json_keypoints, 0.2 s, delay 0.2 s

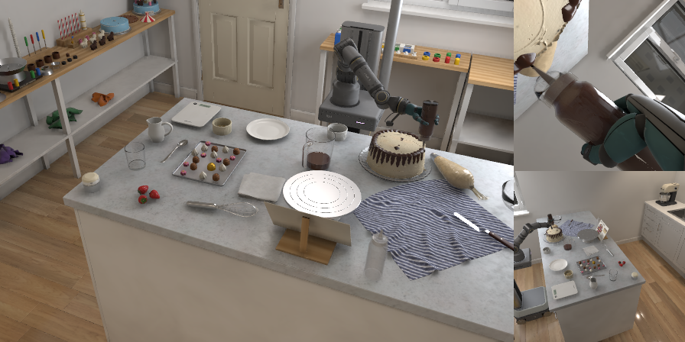R 527 439 242, 77 64 -4, -64 77 0, 27, tips 13 20 103, 17 63 104, 4 55 104. Base. Camera 2326 477 1162, -76 -32 -57, -39 92 1
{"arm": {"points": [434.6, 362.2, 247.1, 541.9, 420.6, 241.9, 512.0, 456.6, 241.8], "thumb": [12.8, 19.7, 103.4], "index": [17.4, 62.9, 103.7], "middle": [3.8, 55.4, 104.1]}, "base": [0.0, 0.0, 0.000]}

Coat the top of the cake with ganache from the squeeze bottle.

{"arm": {"points": [424.8, 362.4, 248.6, 527.7, 426.0, 243.0, 506.4, 451.8, 243.0], "thumb": [12.8, 28.7, 102.4], "index": [17.5, 60.1, 104.8], "middle": [3.8, 53.4, 104.1]}, "base": [0.1, 0.1, 0.000]}
